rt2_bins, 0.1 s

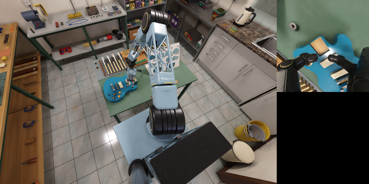R 697 -131 95, -2 0 -100, -78 63 1, 28, tips 0 -27 157, 30 123 159, 0 25 160, -30 125 157. Camera -2 172 1111, 43 -23 -87, -48 -88 0

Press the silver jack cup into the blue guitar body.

0 134 107 124 128 128 136 208 128 128 128 128 128 128 128 128 128 128 128 128
